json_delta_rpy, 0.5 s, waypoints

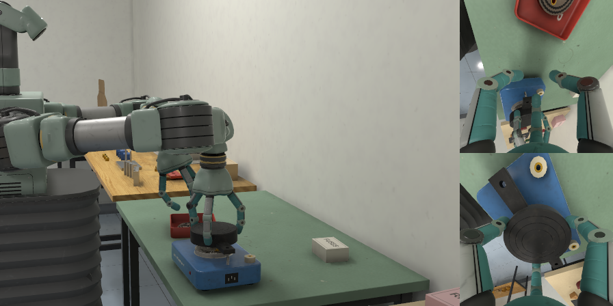R 465 -171 100, 0 0 -100, 55 -84 0, 100, tips 0 -56 147, 51 30 146, -51 30 147. L 453 26 124, 31 -14 -94, 73 67 14, 50, tips 0 33 146, 29 -17 147, -29 -17 147. Base. Camera 114 -1424 489, 29 94 -16, 96 -30 0

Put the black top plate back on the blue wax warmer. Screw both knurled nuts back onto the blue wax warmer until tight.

{"right": {"position": {"x": -0.4, "y": 2.6, "z": -9.6}, "grip": 0.60, "thumb": {"thumb_x": 1.0, "thumb_y": 27.8, "thumb_z": -4.0}, "index": {"index_x": -39.3, "index_y": -21.8, "index_z": -9.9}, "middle": {"middle_x": 38.7, "middle_y": -18.5, "middle_z": -8.0}}, "left": {"position": {"x": 0.1, "y": 0.3, "z": 0.0}, "thumb": {"thumb_x": 0.0, "thumb_y": 0.1, "thumb_z": 0.0}, "index": {"index_x": -0.7, "index_y": 0.0, "index_z": -0.1}, "middle": {"middle_x": 0.7, "middle_y": 0.4, "middle_z": -0.1}}}
